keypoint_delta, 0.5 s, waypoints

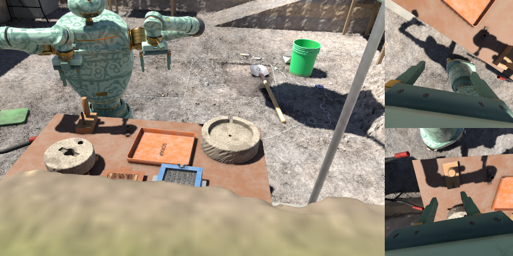R -509 623 1178, 0 100 0, 100 0 8, 56. L -157 600 1302, 0 100 0, -97 0 -22, 110. Base. Camera 863, 1 59 81, 100 -2 0

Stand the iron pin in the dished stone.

R519573475516499507484499490 L500499501
